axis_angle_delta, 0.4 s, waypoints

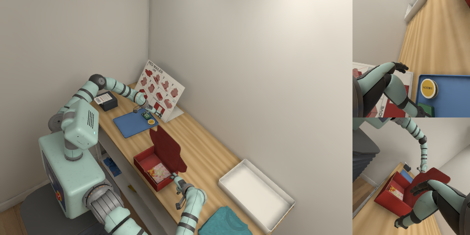R 408 -263 951, 7 33 -94, 19 92 34, 70, tips 13 -2 104, 18 80 106, 4 81 105. L 647 267 869, 12 13 -98, -71 71 0, 81, tips 12 23 96, 18 -101 97, 3 -102 98. Base. Camera -47 -635 2012, 51 49 -70, 76 -64 11

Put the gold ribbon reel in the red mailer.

right position: 0.0 0.0 0.0; rotation: -0.42 -0.73 -0.54 0.5; thumb: 0.0 0.0 0.0; index: 0.0 0.0 0.0; middle: 0.0 0.0 0.0
left position: 0.0 0.0 -0.7; rotation: -0.89 0.43 -0.13 0.4; thumb: 0.0 -1.1 0.7; index: 0.0 1.4 0.8; middle: 0.0 1.4 0.8
base: 0.0 0.0 0.0
